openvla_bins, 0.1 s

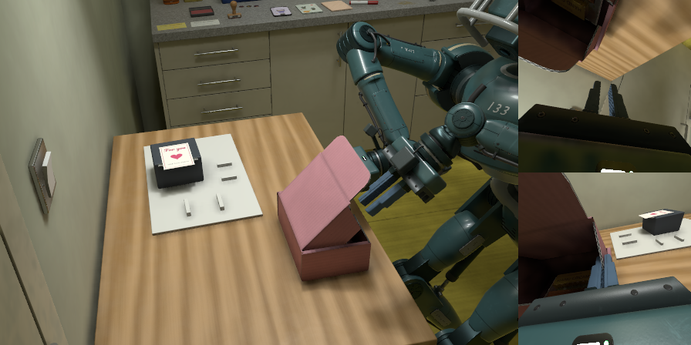R 138 15 1198, -96 26 -8, -22 -55 81, 2. L 195 55 934, -72 65 26, 34 65 -68, 16. Base. Camera 760, -5 -84 -54

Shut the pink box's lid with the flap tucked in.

128 128 128 128 128 128 0 124 115 121 146 123 113 37 128 128 128
